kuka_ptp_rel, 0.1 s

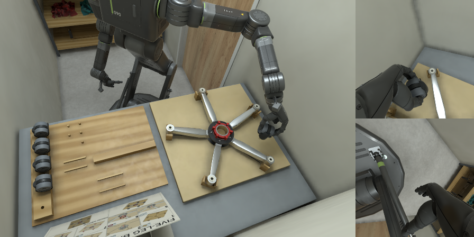R joints -21 4 -2 56 6 -66 60, -42 -210 488, -65 53 -54, 3 -69 -72, 96, tips 15 -12 123, 21 106 124, 4 106 125, -12 107 122, -28 104 102. L joints 97 116 -101 90 61 -68 86, 194 758 1000, 26 -11 -96, 17 -97 16, 44, tips 15 -17 124, 23 -76 125, 6 -76 125, -10 -42 56, -22 -41 51. Torso joints 364. Base. Camera 819 541 1776, -53 -15 -84, -43 90 11

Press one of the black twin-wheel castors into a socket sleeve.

L: PTP_REL {A1 0.30, A2 -2.53, A3 0.25, A4 -6.77, A5 3.79, A6 0.84, A7 -6.06}
L: GRIP(29.2)
